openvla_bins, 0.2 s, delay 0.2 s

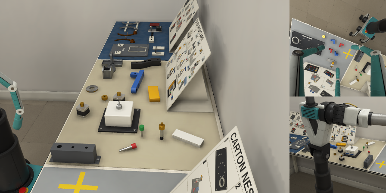R -305 64 521, 1 84 55, 22 -54 81, 105, tips 0 -58 200, 52 30 200, -52 30 200. Base. Camera 686, -1 -84 -55

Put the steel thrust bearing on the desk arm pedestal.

128 128 128 128 128 128 103 128 134 128 123 125 128 133 125 128 128 128 128
